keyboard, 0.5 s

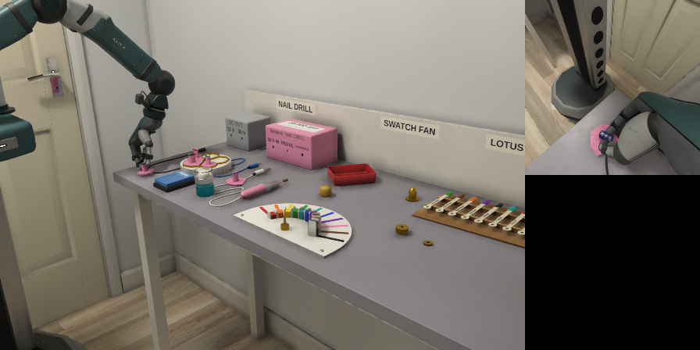R -356 447 1382, 19 80 -57, -77 48 42, 2, tips 15 34 123, 16 59 124, 7 44 72. Base. Camera 1273, -2 34 94, 100 5 0

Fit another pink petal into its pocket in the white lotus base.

> r30 x2 middle 0 0 -5
